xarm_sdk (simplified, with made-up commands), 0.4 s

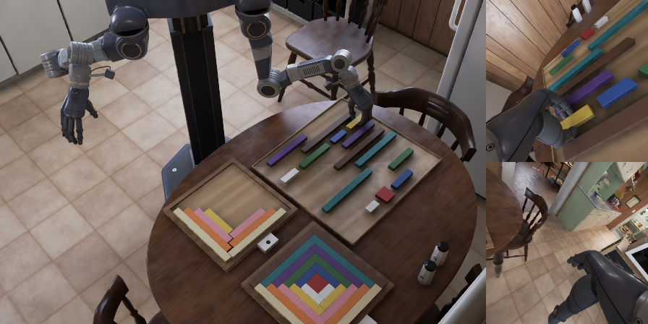R 332 -400 264, 0 0 -100, 88 -48 0, 96, tips 15 -12 123, 21 106 124, 4 106 125, -13 107 122, -28 104 102. L 298 548 27, 1 1 -100, -85 -52 -1, 20, tips 15 -28 124, 24 -63 125, 6 -64 125, -10 -41 65, -21 -39 59. Base. Camera 1575 -97 1434, -64 10 -76, 21 98 -5
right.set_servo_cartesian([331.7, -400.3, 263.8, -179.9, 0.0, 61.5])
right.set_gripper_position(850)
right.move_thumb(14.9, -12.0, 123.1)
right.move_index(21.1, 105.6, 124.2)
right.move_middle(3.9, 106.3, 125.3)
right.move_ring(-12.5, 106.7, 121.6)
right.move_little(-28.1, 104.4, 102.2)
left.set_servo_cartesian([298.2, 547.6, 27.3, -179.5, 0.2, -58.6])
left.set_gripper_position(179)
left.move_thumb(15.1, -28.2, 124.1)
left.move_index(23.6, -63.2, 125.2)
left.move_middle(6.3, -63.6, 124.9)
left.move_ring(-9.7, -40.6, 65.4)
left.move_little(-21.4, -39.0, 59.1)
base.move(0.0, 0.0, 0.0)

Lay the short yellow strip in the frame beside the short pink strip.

right.set_servo_cartesian([331.7, -400.1, 263.9, -179.9, 0.0, 61.5])
left.set_servo_cartesian([300.7, 544.2, 43.8, -179.5, 0.2, -58.6])
left.set_gripper_position(31)
left.move_thumb(17.1, -48.5, 117.9)
left.move_index(21.8, -52.2, 122.4)
left.move_middle(5.5, -54.5, 121.9)
left.move_ring(-9.7, -40.5, 60.2)
left.move_little(-20.4, -39.5, 55.3)
base.move(0.0, -0.1, 0.0)
